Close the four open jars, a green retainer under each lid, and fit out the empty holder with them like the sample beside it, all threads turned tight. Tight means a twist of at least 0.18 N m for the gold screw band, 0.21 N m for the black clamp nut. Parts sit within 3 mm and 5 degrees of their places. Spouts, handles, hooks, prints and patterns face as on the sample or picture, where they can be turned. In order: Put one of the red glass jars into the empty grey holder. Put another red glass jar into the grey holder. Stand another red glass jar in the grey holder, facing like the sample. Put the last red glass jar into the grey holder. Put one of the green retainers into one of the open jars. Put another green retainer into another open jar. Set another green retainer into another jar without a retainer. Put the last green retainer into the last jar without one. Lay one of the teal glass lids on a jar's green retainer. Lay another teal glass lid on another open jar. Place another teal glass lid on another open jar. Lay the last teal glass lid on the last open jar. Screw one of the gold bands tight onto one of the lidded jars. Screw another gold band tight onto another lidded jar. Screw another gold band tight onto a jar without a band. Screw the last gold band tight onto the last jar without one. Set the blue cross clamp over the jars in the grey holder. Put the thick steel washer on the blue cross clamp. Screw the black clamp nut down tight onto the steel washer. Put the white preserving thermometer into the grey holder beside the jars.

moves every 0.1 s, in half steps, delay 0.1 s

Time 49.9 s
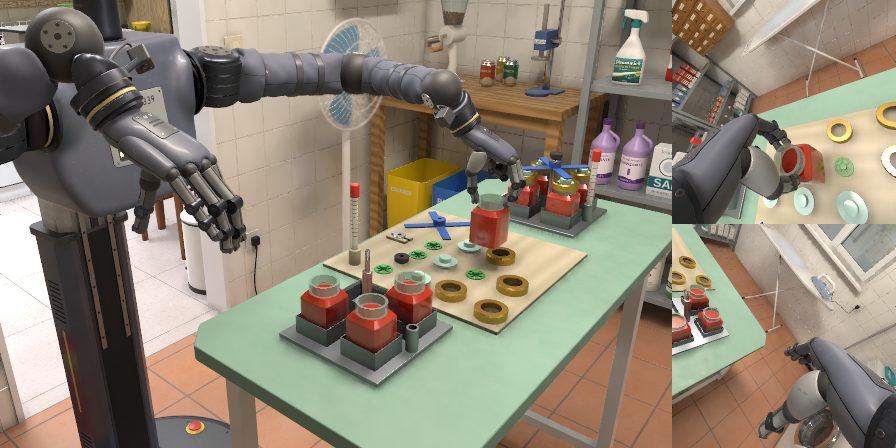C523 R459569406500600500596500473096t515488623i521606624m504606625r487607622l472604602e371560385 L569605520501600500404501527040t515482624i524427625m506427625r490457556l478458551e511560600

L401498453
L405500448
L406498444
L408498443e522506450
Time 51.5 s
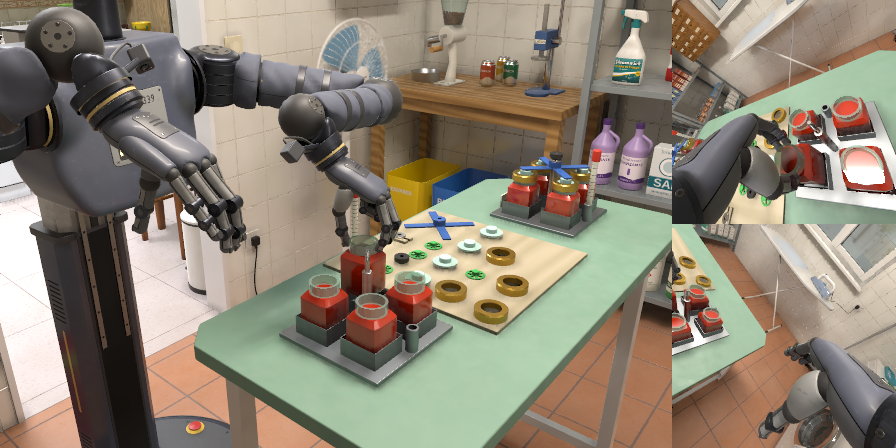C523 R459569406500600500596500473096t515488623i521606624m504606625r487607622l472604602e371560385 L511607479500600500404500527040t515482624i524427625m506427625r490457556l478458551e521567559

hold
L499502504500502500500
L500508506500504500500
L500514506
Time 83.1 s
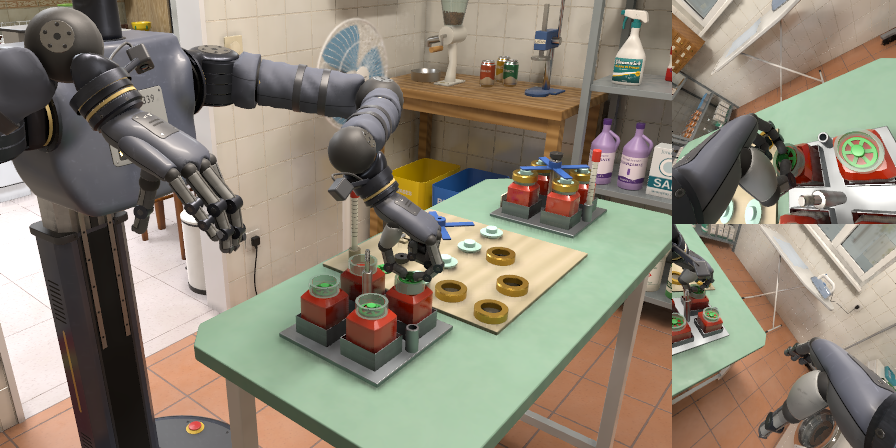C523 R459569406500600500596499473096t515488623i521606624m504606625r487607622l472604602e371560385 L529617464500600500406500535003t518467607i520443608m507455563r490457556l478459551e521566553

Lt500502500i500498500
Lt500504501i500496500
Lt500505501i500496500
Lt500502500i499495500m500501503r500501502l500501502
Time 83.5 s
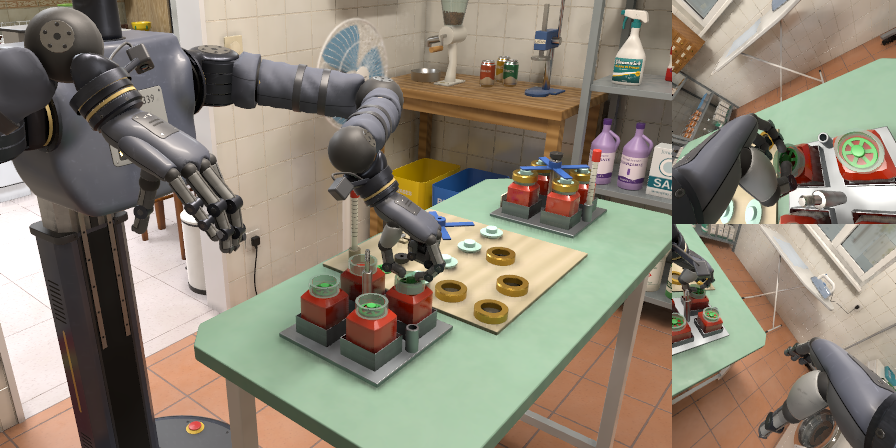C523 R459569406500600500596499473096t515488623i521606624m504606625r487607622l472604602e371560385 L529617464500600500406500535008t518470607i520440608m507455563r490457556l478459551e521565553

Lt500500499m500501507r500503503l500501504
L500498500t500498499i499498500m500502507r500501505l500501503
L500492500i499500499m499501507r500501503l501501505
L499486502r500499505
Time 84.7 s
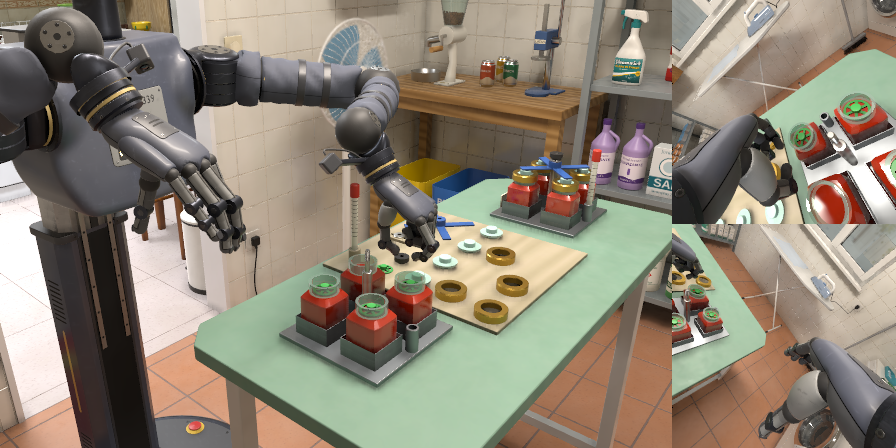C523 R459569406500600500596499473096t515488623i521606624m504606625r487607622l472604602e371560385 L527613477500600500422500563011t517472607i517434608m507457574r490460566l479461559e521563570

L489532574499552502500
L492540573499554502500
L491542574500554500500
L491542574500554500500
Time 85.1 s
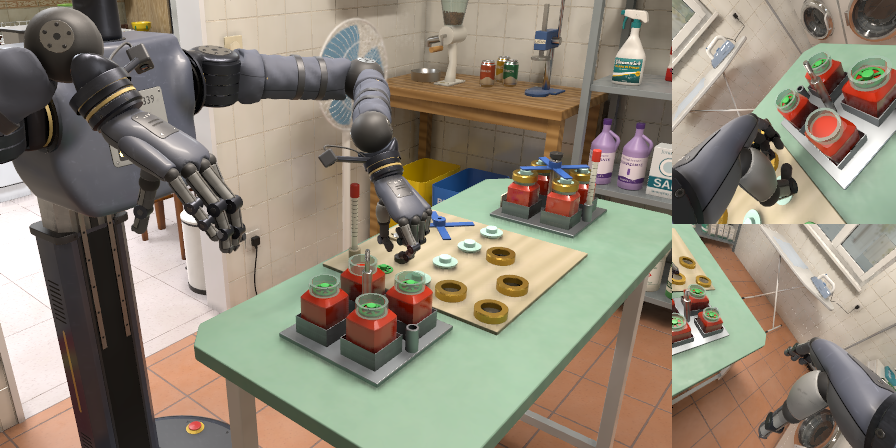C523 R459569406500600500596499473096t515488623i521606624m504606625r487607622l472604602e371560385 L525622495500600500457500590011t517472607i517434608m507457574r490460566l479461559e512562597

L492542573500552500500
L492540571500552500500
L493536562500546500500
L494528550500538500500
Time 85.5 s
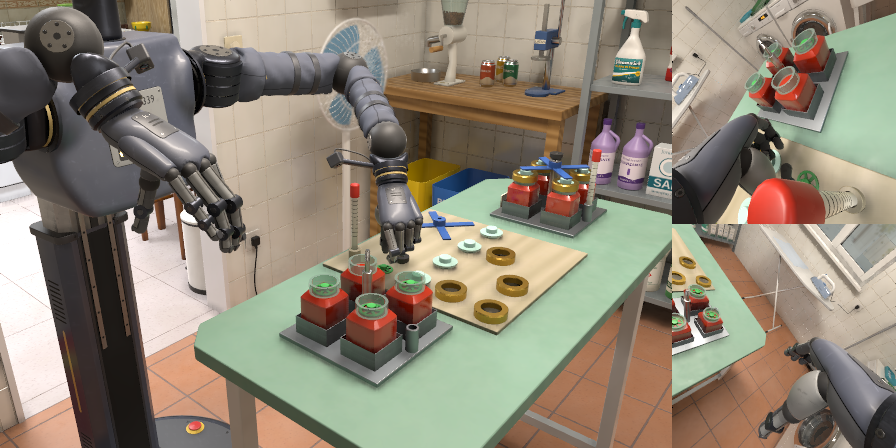C523 R459569406500600500596499473096t515488623i521606624m504606625r487607622l472604602e371560385 L523630509500600500490500599011t517472607i517434608m507457574r490460566l479461559e506561607

L497518532500524500500
L498510516500512500500
L499504504500506500500
hold
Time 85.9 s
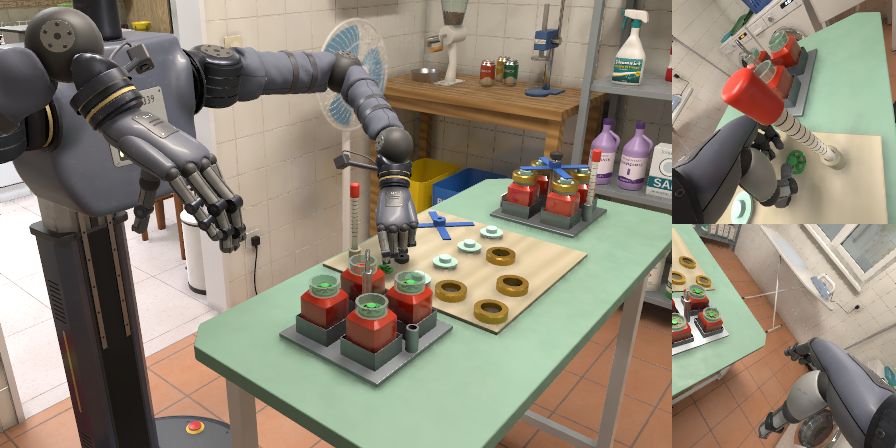C523 R459569406500600500596499473096t515488623i521606624m504606625r487607622l472604602e371560385 L523633515500600499505501600011t517472607i517434608m507457574r490460566l479461559e503561611

hold
hold
L498506501
L495514503
L496520501
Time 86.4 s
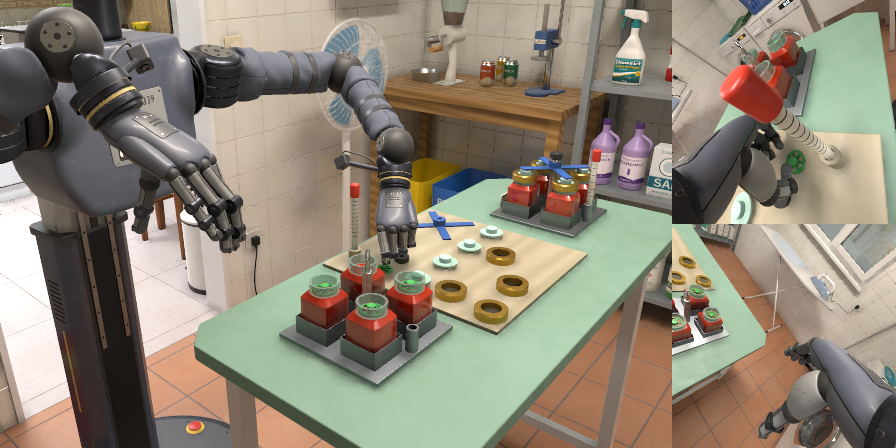C523 R459569406500600500596499473096t515488623i521606624m504606625r487607622l472604602e371560385 L523634515500600499506501600011t517472607i517434608m507457574r490460566l479461559e503561611

L498520499
L500516500
L502512501t500496500i500504500
L500508500t500495500i500505500
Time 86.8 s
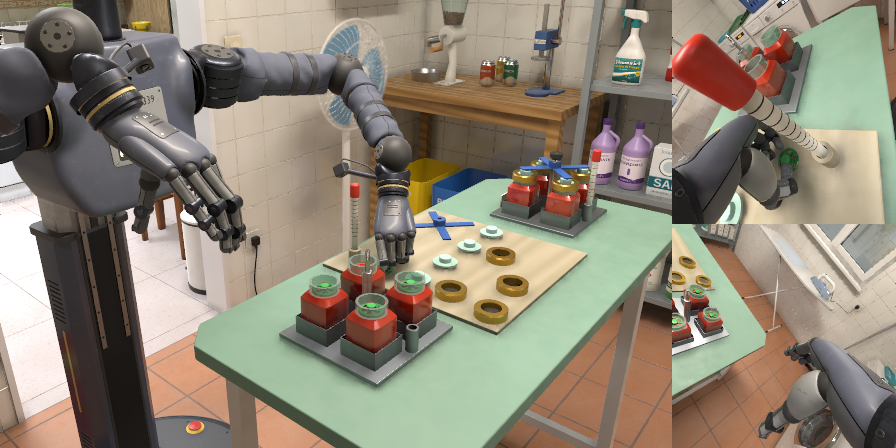C523 R459569406500600500596499473096t515488623i521606624m504606625r487607622l472604602e371560385 L522638515500600499506501600011t517472607i517434608m507457574r490460566l479461559e504562610

L500504500
L500502500i500505500
Lt500498500i500505500
Li500505500
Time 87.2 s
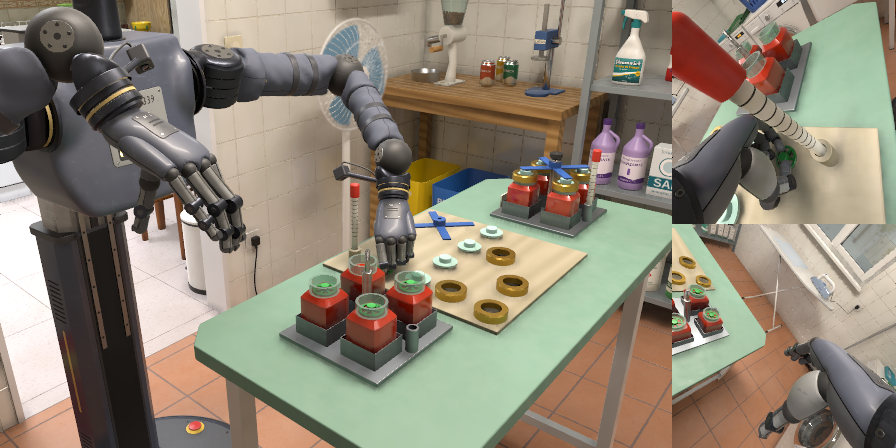C523 R459569406500600500596499473096t515488623i521606624m504606625r487607622l472604602e371560385 L522639515500600499506501600004t517467607i518440608m507457574r490460566l479461559e504562610

Lt500501499i500501499
Lt501498498i501502498m500500499r500500499l500500499
Lt501495497i501504497m500500497r500500497l501500497
hold
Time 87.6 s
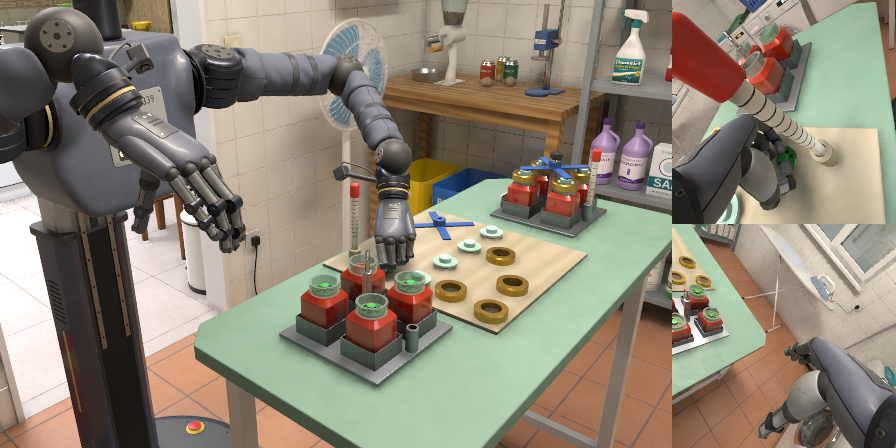C523 R459569406500600500596499473096t515488623i521606624m504606625r487607622l472604602e371560385 L522639515500600499506501600003t517468606i518442607m507457574r490460566l478461559e504562610

L499496502t501494498i501506498m500500497r500500497
L500490500m500500497r500500497l500500498
L500474500m500500497l500500498
L500458500i501506497m500500497r500500497l500499498
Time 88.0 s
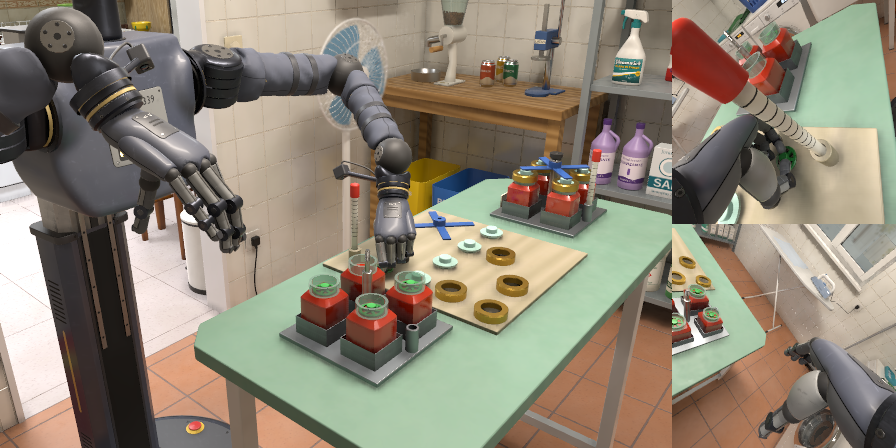C523 R459569406500600500596499473096t515488623i521606624m504606625r487607622l472604602e371560385 L522638515500600499506501600002t518466606i519442608m507457570r490460562l479460556e504562610

L498444493
L493434481t500494497m500500497r500499497l500499498
L488430461e515484484
L483432443e527488464
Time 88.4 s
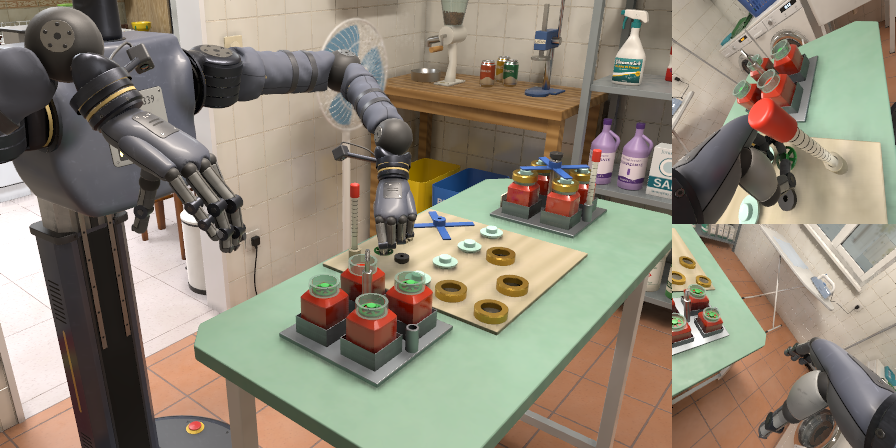C523 R459569406500600500596499473096t515488623i521606624m504606625r487607622l472604602e371560385 L522627514500600499506501600002t518466606i519442608m507457566r490460559l479459553e503560611

L477444427m500499498r499499498l500499498e537490450
L474456418e541498435
L473470413e543500423
L473484413m500499499r500498499e540500418
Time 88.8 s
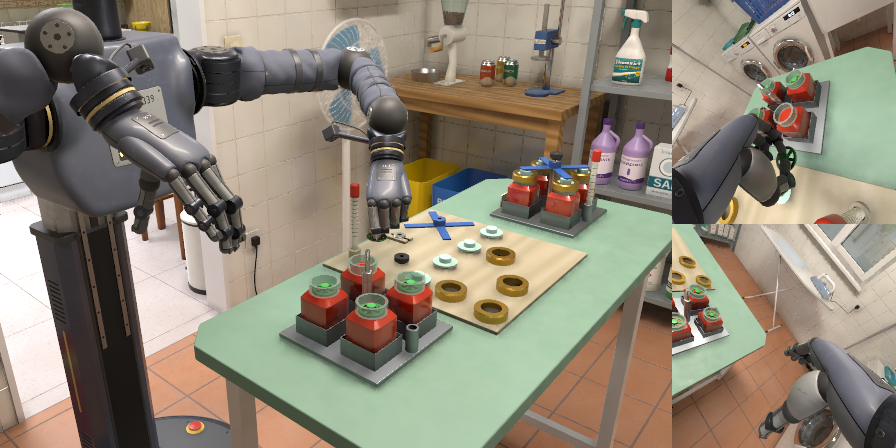C523 R459569406500600500596499473096t515488623i521606624m504606625r487607622l472604602e370559385 L516613496500600500506500600002t517466606i519442608m507456563r490458556l478458551e513558597

L476496423500500500500e533500426
L480504438e524504438
L488510461
L495512482
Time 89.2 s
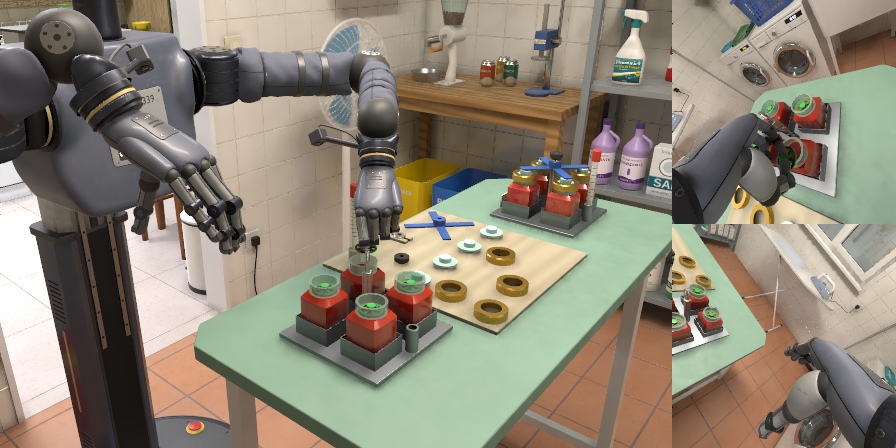C523 R459569406500600500596500473096t515488623i521606624m504606625r487607622l472604602e371560385 L512613482500600500506500600003t517466606i519442608m507455563r490457555l478458551e518558585

L499510496
hold
hold
hold
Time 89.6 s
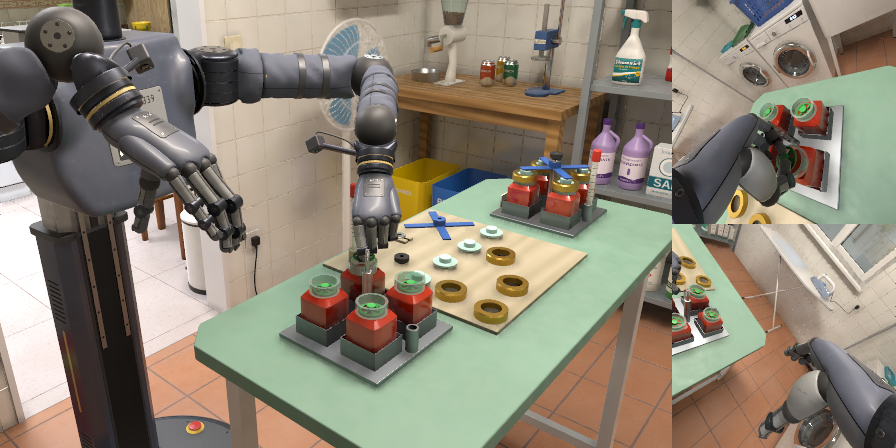C523 R459569406500600500596499473096t515488623i521606624m504606625r487607622l472604602e371560385 L511615479500600500506500600003t517466606i519442608m507455563r490457555l478458551e518559583

L498502501
L497504503
L497506503
L499508502
L500508500
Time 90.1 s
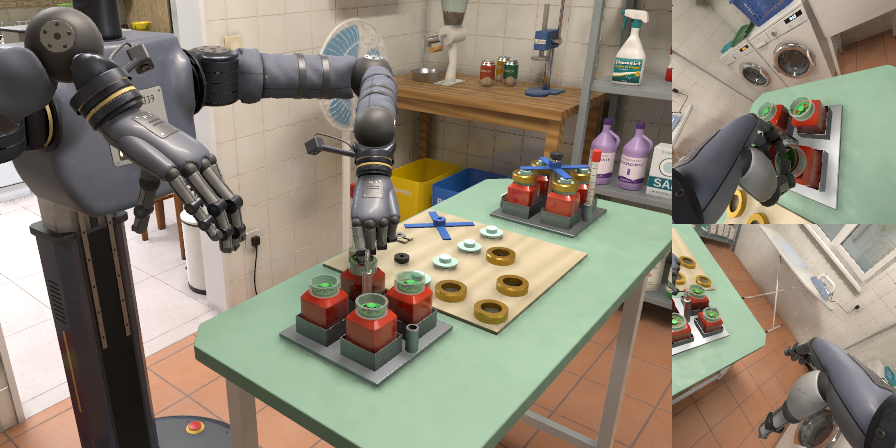C523 R459569406500600500596499473096t515488623i521606624m504606625r487607622l472604602e371560385 L511616480500600500506500600003t517466606i519442608m507455563r490457555l478458551e518559583

L500506500
L500504500
Lt501496498i501505497
Lt500499499i500502499
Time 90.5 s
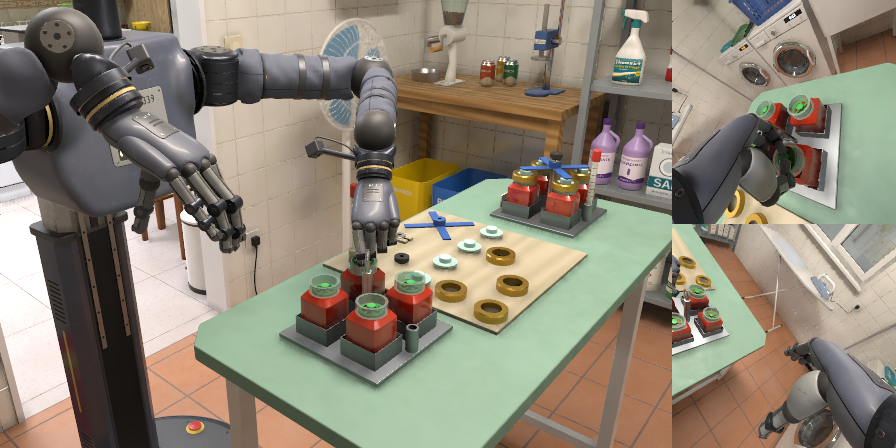C523 R459569406500600500596499473096t515488623i521606624m504606625r487607622l472604602e371560385 L511617480500600500506500600003t517466606i519442608m507455563r490457555l478458551e518560583

L498498499t500501500i500499500
Lt500503501i500498500
Lt500504500i500497500
Lt500504501i500496500
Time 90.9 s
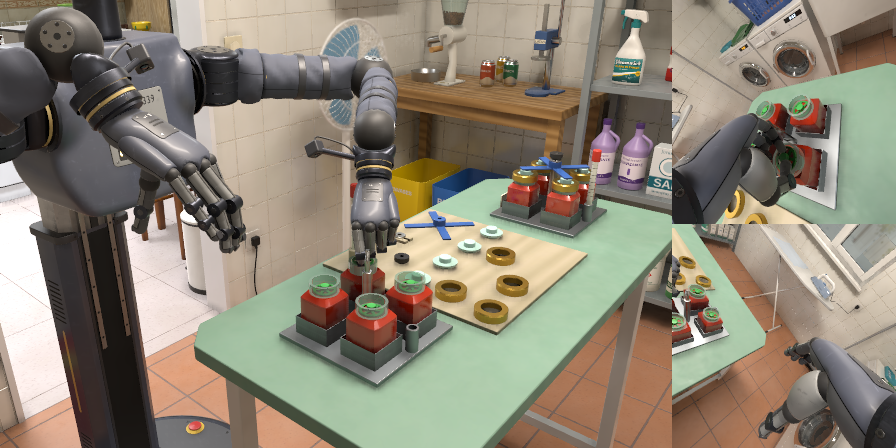C523 R459569406500600500596499473096t515488623i521606624m504606625r487607622l472604602e371560385 L511617480500600500506500600005t518468607i519440608m507455563r490457555l478458551e518560583

Lt500501500i499496500m500501503r500502502l500501502
Lm500501506r500501504l500501503
L500498500r500502507l501503504
L500492500m500500506l501501505
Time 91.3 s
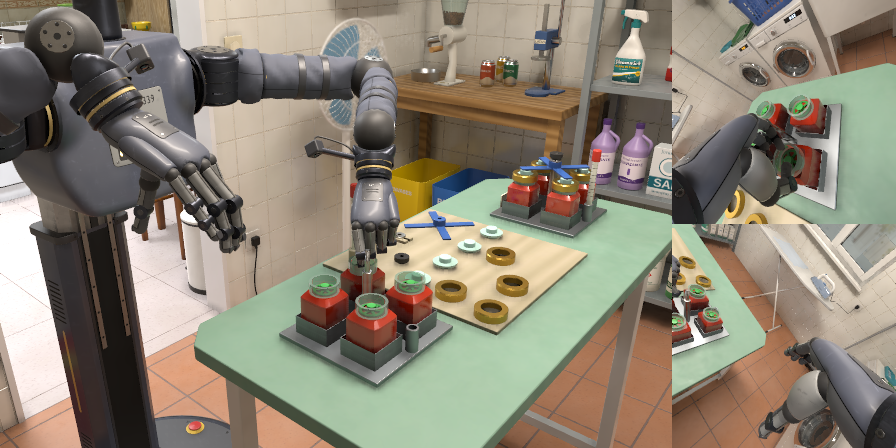C523 R459569406500600500596499473096t515488623i521606624m504606625r487607622l472604602e371560385 L511617480500600500506500600009t518470607i518436608m507456568r490458560l478460554e518560583

L499484502m500500506r500501503
L503482503r500500502l500500503
L509482507t499504500i499496500r500500502
L526490520500504500500t499507500i499493500r500500502l500500502
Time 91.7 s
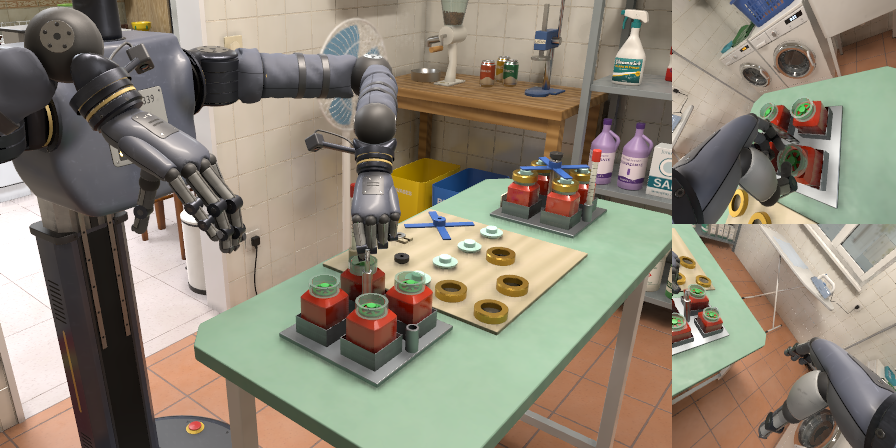C523 R459569406500600500596499473096t515488623i521606624m504606625r487607622l472604602e371560385 L511614480500600500506500600009t518470607i518436608m507456573r490459563l478461558e518559583

L544498535500508500500r500500502
L562512553500512500500
L574528563500514500500
L576546563500514500500
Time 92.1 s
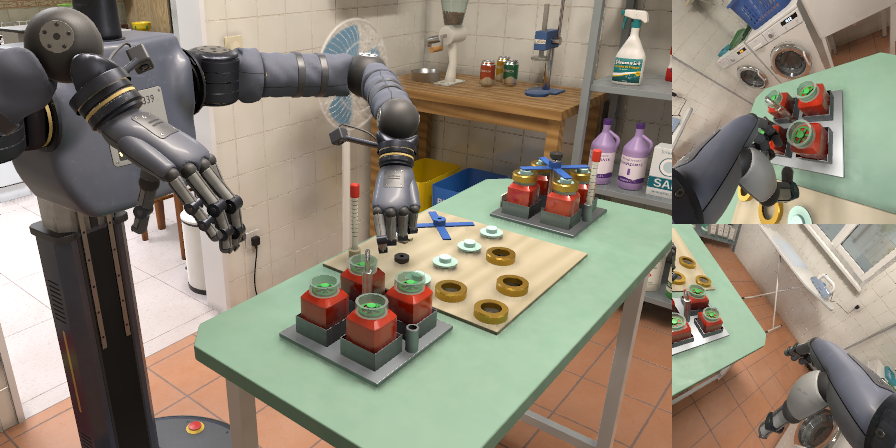C523 R459569406500600500596499473096t515488623i521606624m504606625r487607622l472604602e371560385 L522615489500600500513500599019t517477607i517429608m507456574r490459566l478460559e516559590

L569558557500514500500
L555564547500512500500e493518510
L542560535501508498500e498514501
L524542519501504498500
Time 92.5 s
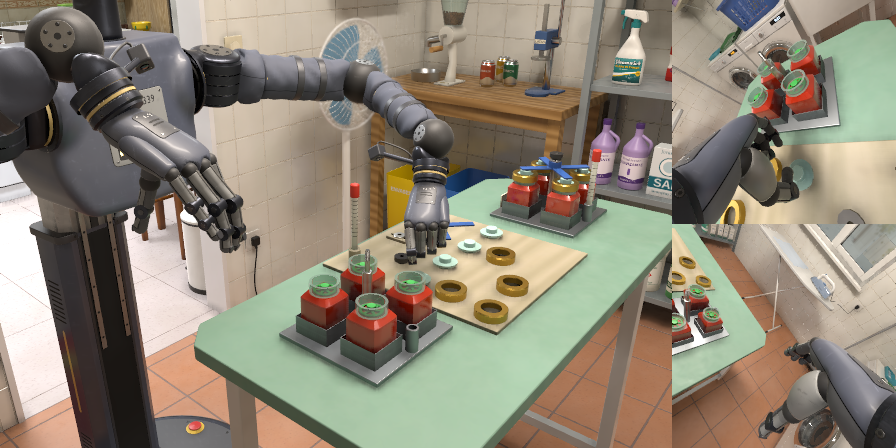C523 R459569406500600500596499473096t515488623i521606624m504606625r487607622l472604602e371560385 L535627500499600500522501598019t517477607i517429608m507456574r490459566l478460559e513563595

L509522507
L502508501
L500502500
hold
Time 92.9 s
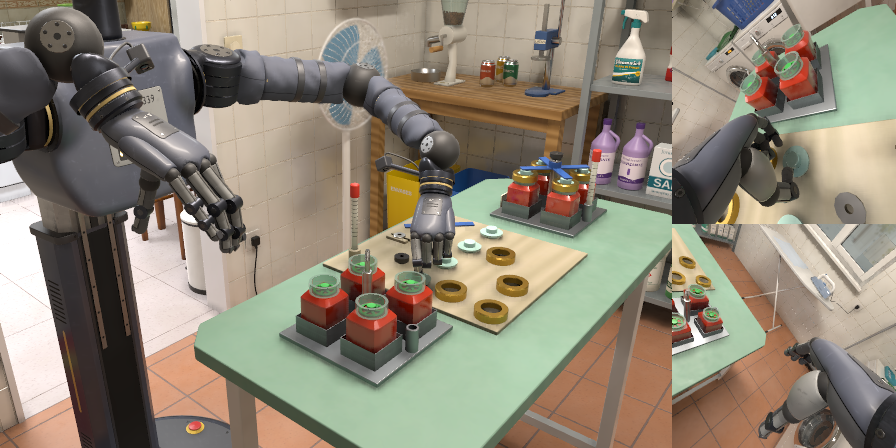C523 R459569406500600500596499473096t515488623i521606624m504606625r487607622l472604602e371560385 L538632502500600500523500597019t517477607i517429608m507456574r490459566l478460559e513565594

hold
L498506501
L495512503
L495518503
L498520501
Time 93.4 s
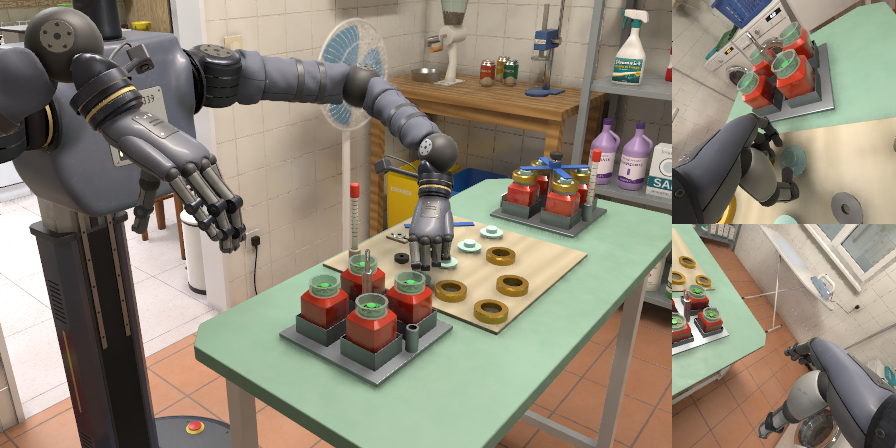C523 R459569406500600500596499473096t515488623i521606624m504606625r487607622l472604602e371560385 L537634502500600500523500597019t517477607i517429608m507456574r490459566l478460559e513566594

L500518500
L500514500t500496500i500505500
L500508500t501495500
L500504500i501506500
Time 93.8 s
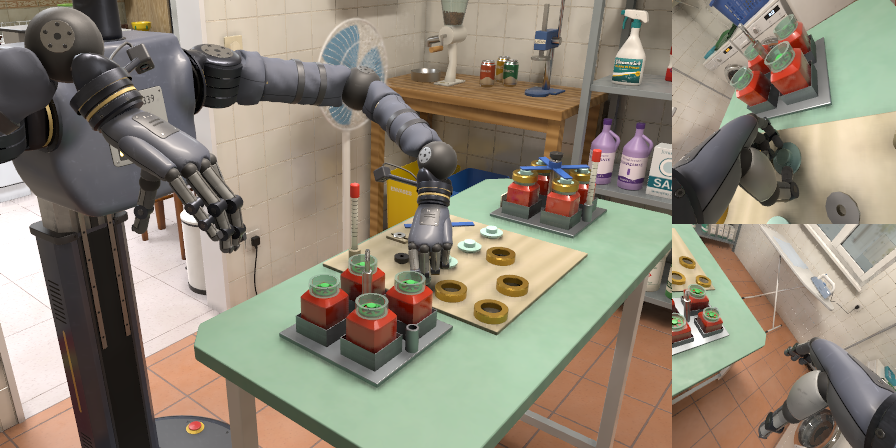C523 R459569406500600500596499473096t515488623i521606624m504606625r487607622l472604602e371560385 L537637503500600500523500597016t517475607i517432608m507456574r490459566l478460559e513567594

Li501506500
Lt500499500i501505500
Lt499502499i500501499
Lt499499498i500502498
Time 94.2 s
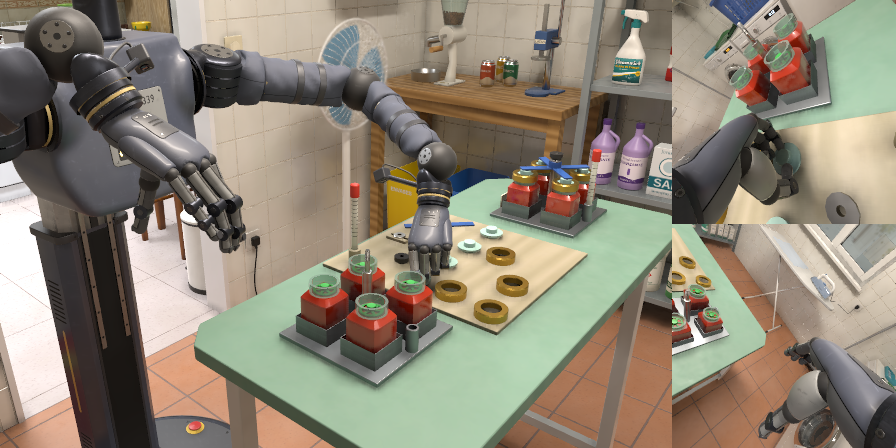C523 R459569406500600500596499473096t515488623i521606624m504606625r487607622l472604602e371560385 L537637502500600500523500597011t518473607i518437609m507456574r490459566l478460559e513567594

Lt500495498i501505497m500500497r500500497l501500498
Lt501493498i501507497
Lm500500497r500500497l501500497
L500494500t501493497i501508497m500500497r500500497
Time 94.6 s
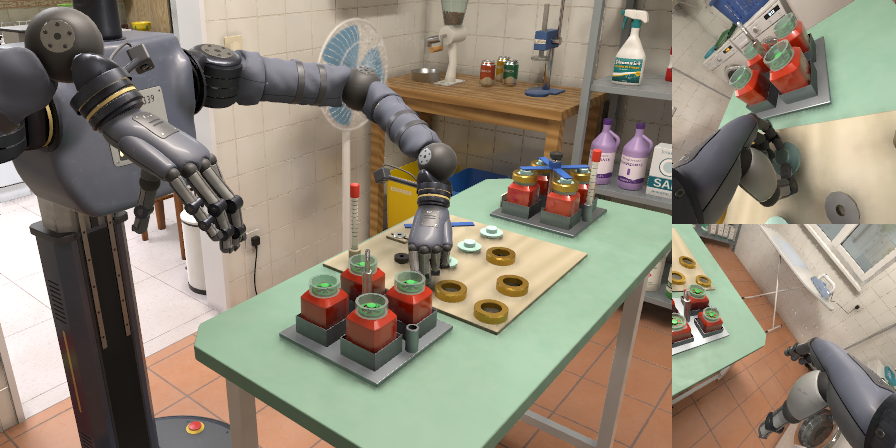C523 R459569406500600500596500473096t515488623i521606624m504606625r487607622l472604602e371560385 L537637503500600500523500597010t517472606i518437607m507456571r490459563l479460557e513567594

L500486500m500500497l500500498
L496464499i502509496m500500497r500500497l500500498
L488442497m500500497l500500498
L469426493m500500497r500499497l500499498
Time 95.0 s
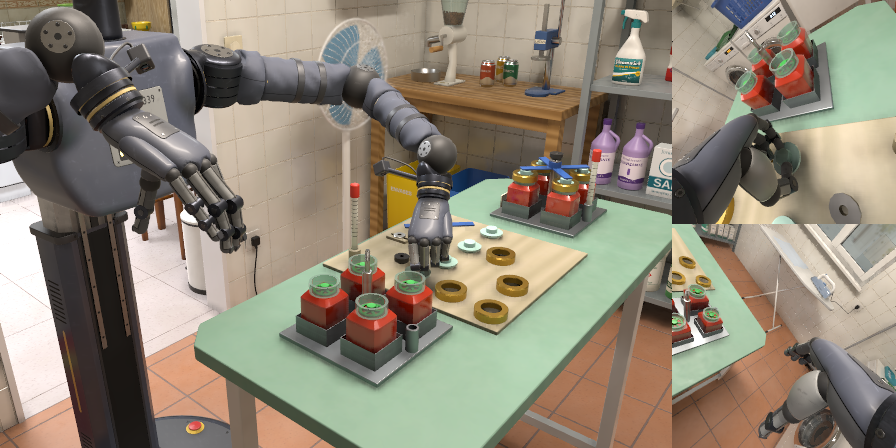C523 R459569406500600500596500473096t515488623i521606624m504606625r487607622l472604602e371560385 L536630502500600500523500597009t518471606i518437608m507456567r490459560l479460554e513565595

L448420487e495470517
L431424478m500500497r500499498l500499498e500466506
L421434469e502478499
L416452458m500499498r499499498l500499498e510488480
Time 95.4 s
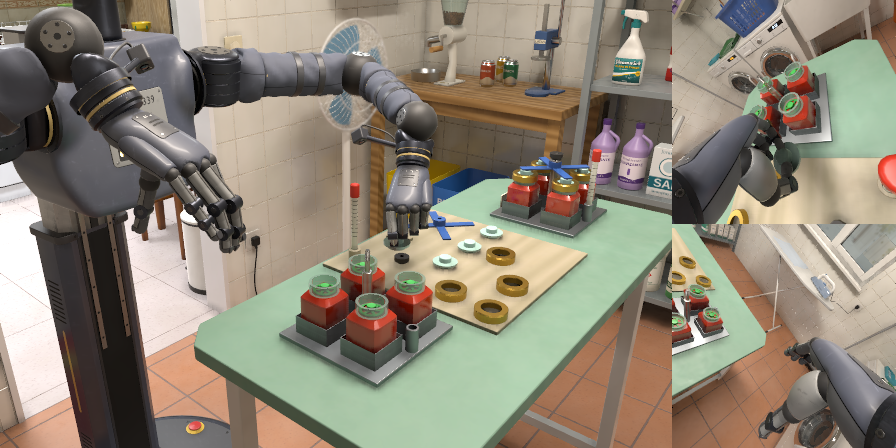C523 R459569406500600500596499473096t515488623i521606624m504606625r487607622l472604602e371560385 L524616499501600500523500597009t518471606i518437608m507456564r490458557l478459552e512560598

L416468445e518490466
L421482434e525492447
L430494426
L441498417
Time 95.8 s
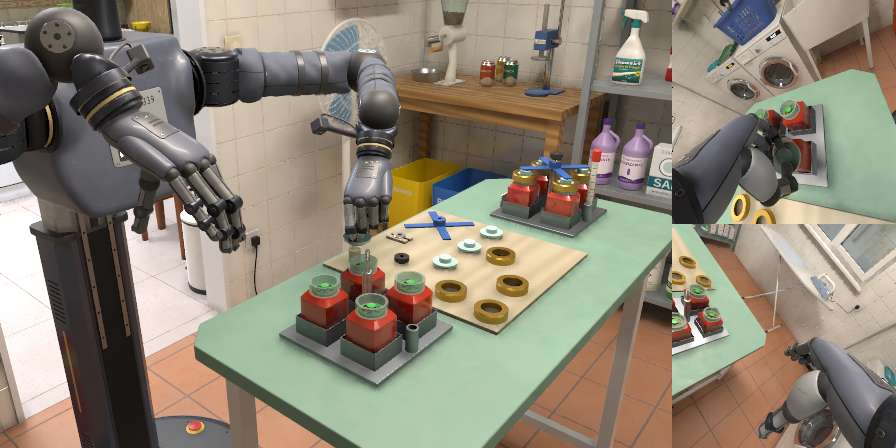C523 R459569406500600500596499473096t515488623i521606624m504606625r487607622l472604602e371560385 L507610486500600500523500597010t518471606i518437608m507455563r490458556l478458551e516557590

L451500409
L463504412
L472510421
L484516448
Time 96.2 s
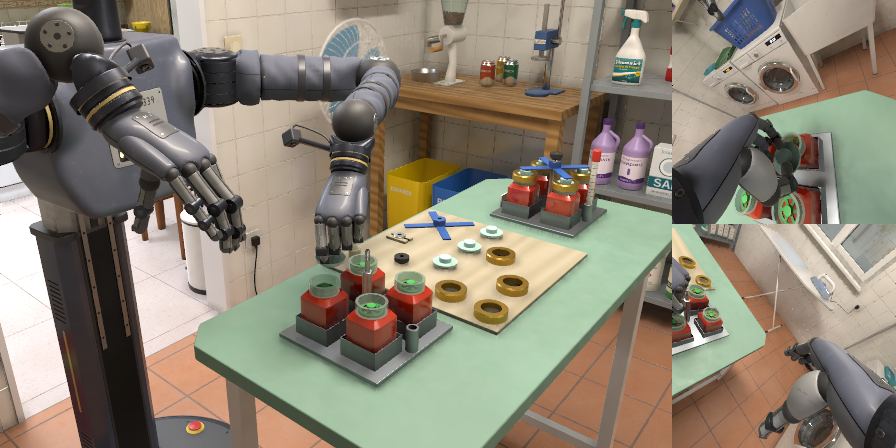C523 R459569406500600500596499473096t515488623i521606624m504606625r487607622l472604602e371561385 L497610467500600500523500597010t518471606i518437608m507455563r490458556l478458551e521558570

L493516473
L498510491
hold
hold
